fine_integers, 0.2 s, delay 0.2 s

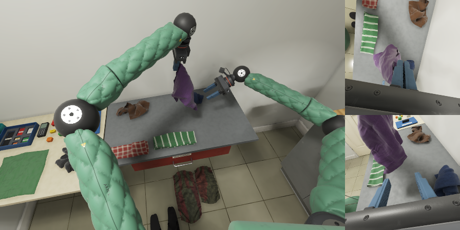R 832 -211 939, 10 86 -50, 99 -12 0, 53. L 844 -34 1157, 20 18 -96, 97 -16 17, 2. Base. Camera 145 148 1645, 64 -13 -75, -28 -96 -7
83153,-21091,93908,-16985,-14977,-9744,5324,84406,-3447,115684,-23487,-20325,-4184,186,0,0,0

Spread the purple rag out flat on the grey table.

83043,-21171,94002,-16976,-14973,-9764,5324,84167,-3493,115841,-23487,-20339,-4226,27,-6,7,0
